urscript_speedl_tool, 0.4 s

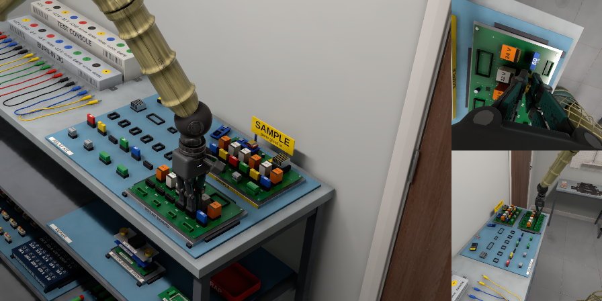R -24 1073 1366, 0 100 -2, -72 -1 -69, 8. Base. Camera 1147, 3 56 83, 100 -6 0

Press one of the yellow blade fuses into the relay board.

speedl(in_tool([0.013, 0.000, 0.002, 0.00, 0.00, 0.00]), a=5)
rq_move(255)
set_base([0.000, 0.000, 0.002])
